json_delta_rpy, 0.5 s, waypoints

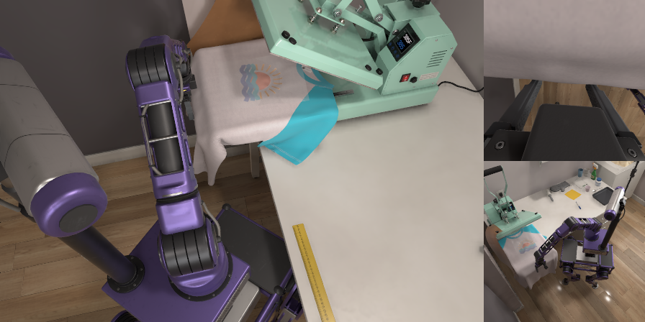R 452 391 63, 0 -1 -100, -70 -71 1, 70. Camera -109 -265 1033, 42 33 -85, 55 -83 -6

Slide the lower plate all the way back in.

{"arm": {"position": {"x": 58.3, "y": -57.1, "z": 1.0}, "rotation": {"roll": -0.2, "pitch": -0.3, "yaw": 0.2}}}
